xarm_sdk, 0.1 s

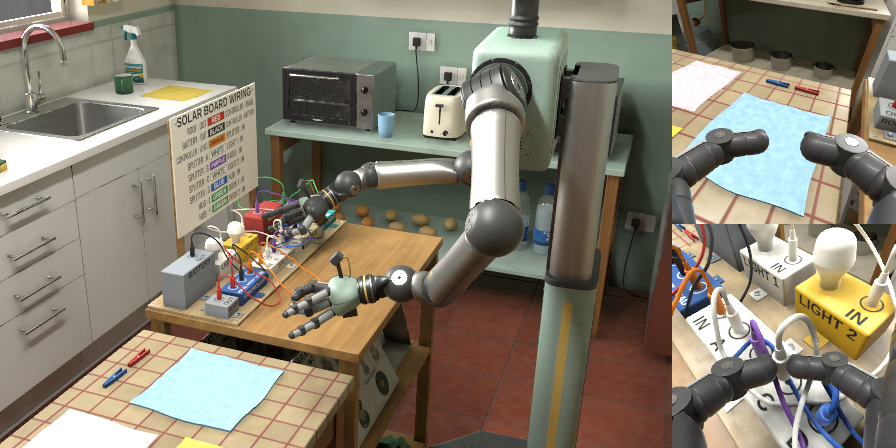R 655 -43 88, 61 66 -44, 74 -67 1, 5, tips 0 -14 129, 23 84 143, 0 9 131, -23 84 143. L 426 458 158, 94 26 -21, 27 -96 -1, 20, tips 0 20 129, 23 -100 131, 0 -18 131, -23 -102 129. Base. Camera -149 1865 947, 30 -88 -37, -95 -32 1
right.set_servo_cartesian([655.4, -43.5, 88.0, 179.2, -63.7, 48.4])
right.set_gripper_position(36)
right.move_thumb(0.0, -13.6, 129.5)
right.move_index(23.0, 84.3, 143.0)
right.move_middle(0.0, 9.4, 130.8)
right.move_ring(-23.0, 84.3, 142.9)
left.set_servo_cartesian([425.7, 458.0, 158.3, -177.4, -77.6, 12.9])
left.set_gripper_position(133)
left.move_thumb(0.0, 20.0, 128.6)
left.move_index(23.0, -100.3, 131.3)
left.move_middle(0.0, -17.5, 130.7)
left.move_ring(-23.0, -102.4, 128.9)
base.move(0.0, 0.0, 0.0)

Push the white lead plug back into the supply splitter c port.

right.set_servo_cartesian([658.5, -46.0, 82.1, 180.8, -63.5, 46.9])
right.set_gripper_position(0)
right.move_thumb(0.0, 1.4, 119.5)
right.move_index(23.0, 88.2, 140.5)
right.move_middle(0.0, -13.6, 114.8)
right.move_ring(-23.0, 88.2, 140.5)
left.set_servo_cartesian([426.2, 457.6, 158.4, -177.3, -77.6, 12.7])
left.set_gripper_position(135)
left.move_thumb(0.0, 20.1, 128.5)
left.move_index(23.0, -103.2, 128.4)
left.move_middle(0.0, -17.6, 130.8)
left.move_ring(-23.0, -102.5, 128.8)
base.move(0.0, -0.1, 0.0)
